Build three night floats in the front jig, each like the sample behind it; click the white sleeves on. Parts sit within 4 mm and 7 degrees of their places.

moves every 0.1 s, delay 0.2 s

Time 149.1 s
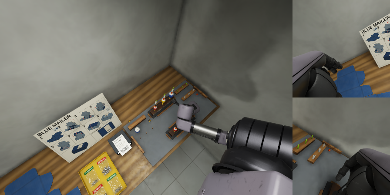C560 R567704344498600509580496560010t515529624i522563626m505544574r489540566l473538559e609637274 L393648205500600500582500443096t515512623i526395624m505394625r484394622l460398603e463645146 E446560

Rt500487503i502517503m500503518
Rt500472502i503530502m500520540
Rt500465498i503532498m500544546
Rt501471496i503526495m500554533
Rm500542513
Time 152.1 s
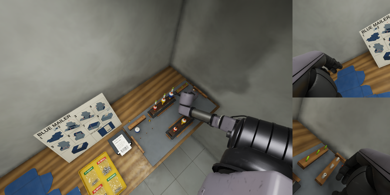C560 R573715372503600507565493576020t515529624i522564625m505565625r489540565l473538558e603636290 L393648205500600500582500443096t515512623i526395624m505394625r484394622l460398603e463645146 E446560

R503510515500497499500t499500500i500501500m500500501r500500501l500500501
R502511515500496499500t500499500m500501500l500500501
R503511514500496499500m500501500r500500502
R503512513500497499500t500499500
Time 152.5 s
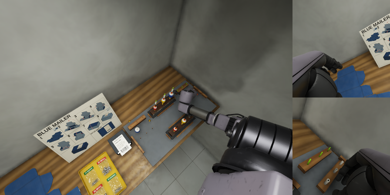C560 R574720378504600507561492579018t515531624i522564625m505564625r489540565l473538559e598638293 L393648205500600500582500443096t515512623i526395624m505394625r484394622l460398603e463645146 E446560

R502513511500498499500
R501515508500498500500
R501515505
R501509502501499500500
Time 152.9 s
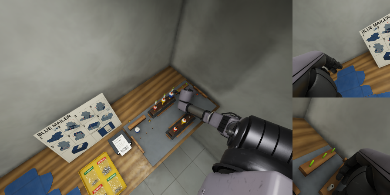C560 R575725384505600506557492582021t515529624i522565625m505565625r489540566l473537560e592641295 L393648205500600500582500443096t515512623i526395624m505394625r484394622l460398603e463645146 E446560

R500503501
R501500500500500499500
R500500500
hold
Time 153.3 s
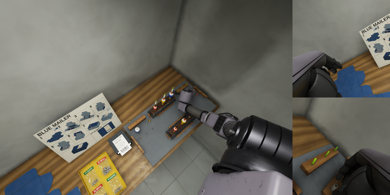C560 R575729385505600507556491582021t515529624i522565625m505565625r489540566l473537560e588642296 L393648205500600500582500443096t515512623i526395624m505394625r484394622l460398603e463645146 E446560

R501501500
R502504504
R504508506
R503513505
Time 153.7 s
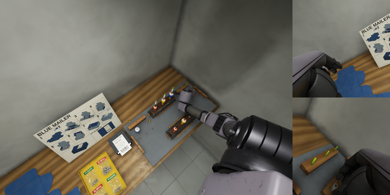C560 R575729385505600507556491582021t515529624i522565625m505565625r489540566l473537560e588642296 L393648205500600500582500443096t515512623i526395624m505394625r484394622l460398603e463645146 E446560

R501516501
R499511500
hold
hold
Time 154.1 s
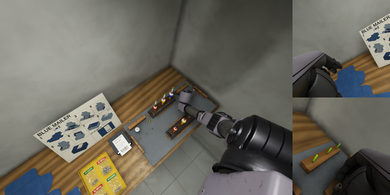C560 R576735386505600506556492582021t515529624i522565625m505565625r489540566l473537560e582643298 L393648205500600500582500443096t515512623i526395624m505394625r484394622l460398603e463645146 E446560

Rt500501500i500498500m500498500
Rt500505500i500495500m500495500
hold
Ri500495500m500495500
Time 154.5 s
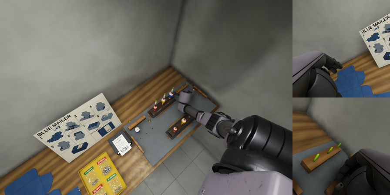C560 R576735386505600507556491582020t515529624i522564625m505564625r489540566l473537560e581644298 L393648205500600500582500443096t515512623i526395624m505394625r484394622l460398603e463645146 E446560

Rt500504500i500495500m500495500
Rt500504500i500495500m500495500
Ri499495500m500495500
Rt500504500i499494500m500495500
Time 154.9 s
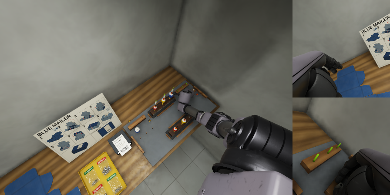C560 R576735387505600507556491582008t515535624i521558626m505557625r489540566l473537560e581644298 L393648205500600500582500443096t515512623i526395624m505394625r484394622l460398603e463645146 E446560

Rt500501500i500497500m500499500
Rt500505499i500498499m500499499r500500499l500500499
Rt501507497r500500497l500500497
Rt501509498i500496499m500496499
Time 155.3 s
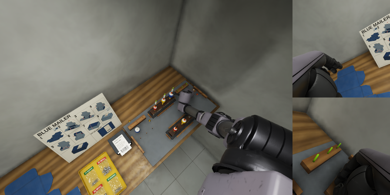C560 R576735387505600507556491582003t515536625i521554626m505554626r489540566l473537560e581644298 L393648205500600500582500443096t515512623i526395624m505394625r484394622l460398603e463645146 E446560

Rt501507498i500495499m500496499r500500497
Rr500500497l500500498
Rl500500498
Rr500501497
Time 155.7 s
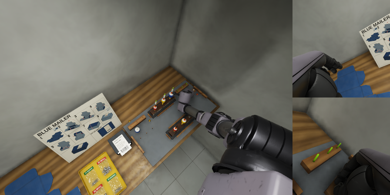C560 R576735387505600507556491582001t515538624i521555626m505554626r489540563l473537557e581644298 L393648205500600500582500443096t515512623i526395624m505394625r484394622l460398603e463645146 E446560

hold
R500496500l500501499
R500486500
R500475499
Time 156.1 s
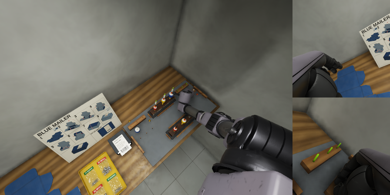C560 R576734386505600507556491582001t515537624i521554626m505553626r488541559l473538555e581643298 L393648205500600500582500443096t515512623i526395624m505394625r484394622l460398603e463645146 E446560

R498466494500499500500
R495462486500498500500
R490463473500497501500
R486468463499496501500
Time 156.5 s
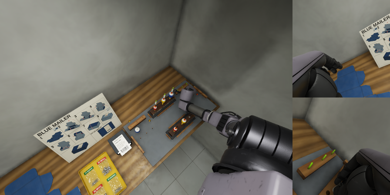C560 R575720384505600508555491583001t515537624i521554626m505553626r488541559l473538554e596638295 L393648205500600500582500443096t515512623i526395624m505394625r484394622l460398603e463645146 E446560

R483473457499495500500
R482478455499495500500
R481481454499495500500
R482482452499495501500
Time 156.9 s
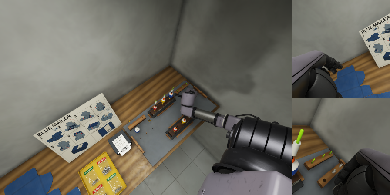C560 R570709369505600508550491586001t515537624i521554626m505553626r488541559l473538554e607633290 L393648205500600500582500443096t515512623i526395624m505394625r484394622l460398603e463645146 E446560

R482484453499495501500
R481486452499495500500
R480487451499494500500
R481488451500494500500
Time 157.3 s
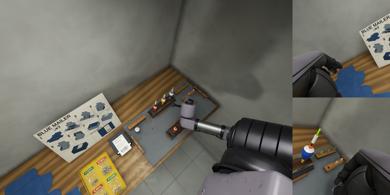C560 R562701348504600507544492590001t515538624i521554626m505553626r488541559l473538554e613633278 L393648205500600500582500443096t515512623i526395624m505394625r484394622l460398603e463645146 E446560

R481489451500495500500
R481491454499495501500
R485494464499496501500
R491497475500497500500
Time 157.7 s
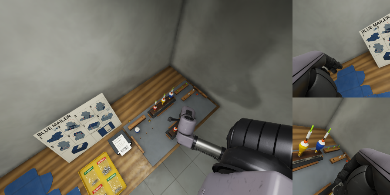C560 R554696327503600507537492593001t515537624i521554626m505553626r488541559l473538554e609637254 L393648205500600500582500443096t515512623i526395624m505394625r484394622l460398603e463645146 E446560

R495499488
Rt499506498i500495498r500501499l500501499
hold
hold
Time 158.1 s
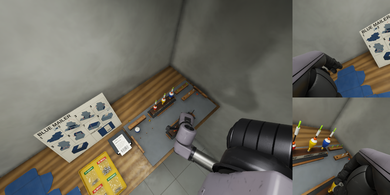C560 R551695318503600507533492594001t515537624i521554626m505553626r488541559l473538554e602638237 L393648205500600500582500443096t515512623i526395624m505394625r484394622l460398603e463645146 E446560

hold
hold
R499501499
hold
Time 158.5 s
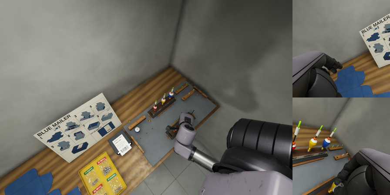C560 R551695318503600507533492594001t514537624i521554626m505553626r488542559l472539553e602638237 L393648205500600500582500443096t515512623i526395624m505394625r484394622l460398603e463645146 E446560

Rt502507499i500497499
hold
hold
R497501498499500500500
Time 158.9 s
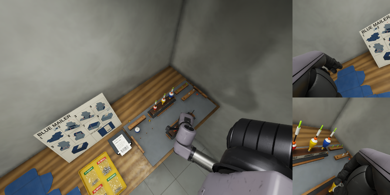C560 R551695318503600507533492594002t515537625i521554626m505553626r488542558l472539553e602638237 L393648205500600500582500443096t515512623i526395624m505394625r484394622l460398603e463645146 E446560

R494502496498500500500
R494502495498500500500
R496502497
R498503499499500500500
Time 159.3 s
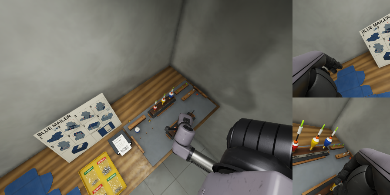C560 R549696317503600505533494594001t515537625i521554626m505553626r488542558l472539553e600639236 L393648205500600500582500443096t515512623i526395624m505394625r484394622l460398603e463645146 E446560

R499504500
R501506500
R501507500
R500507500t500507497i500496498m500498499
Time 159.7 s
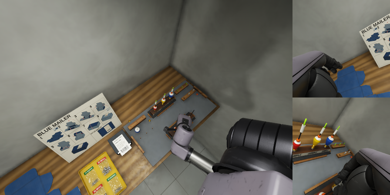C560 R549697316503600504533495594001t515537625i521554626m505553626r488542558l472539553e599640235 L393648205500600500582500443096t515512623i526395624m505394625r484394622l460398603e463645146 E446560

R500505500
R500503500
hold
hold
